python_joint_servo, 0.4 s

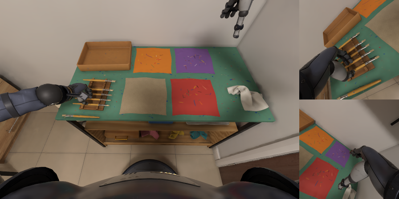R joints 80 49 -45 107 64 -103 42, 552 -261 1177, 0 0 -100, 100 0 0, 96, tips 15 -12 123, 21 106 124, 4 106 125, -13 107 122, -28 104 102. L joints 57 76 -85 122 33 -49 64, 462 311 853, 0 0 -100, -100 6 0, 22, tips 15 -28 124, 24 -65 125, 6 -65 125, -9 -40 66, -21 -39 59. Torso joints 707. Base. Head 0 58. Camera 119 0 1403, 53 0 -85, 0 -100 0
right.servo_j([1.393, 0.864, -0.780, 1.860, 1.113, -1.796, 0.736])
right.gripper.move(0.096)
right.move_thumb(0.015, -0.012, 0.123)
right.move_index(0.021, 0.106, 0.124)
right.move_middle(0.004, 0.106, 0.125)
right.move_ring(-0.013, 0.107, 0.122)
right.move_little(-0.028, 0.104, 0.102)
left.servo_j([0.991, 1.326, -1.487, 2.128, 0.579, -0.862, 1.114])
left.gripper.move(0.022)
left.move_thumb(0.015, -0.028, 0.124)
left.move_index(0.024, -0.065, 0.125)
left.move_middle(0.006, -0.065, 0.125)
left.move_ring(-0.009, -0.040, 0.066)
left.move_little(-0.021, -0.039, 0.059)
torso.move(0.707)
base.move(0.000, 0.000, 0.000)
head.move(0.002, 1.014)

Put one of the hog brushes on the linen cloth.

left.servo_j([0.979, 1.317, -1.489, 2.118, 0.559, -0.854, 1.126])
left.move_little(-0.021, -0.039, 0.060)
base.move(0.000, 0.000, -0.001)
head.move(0.003, 1.013)
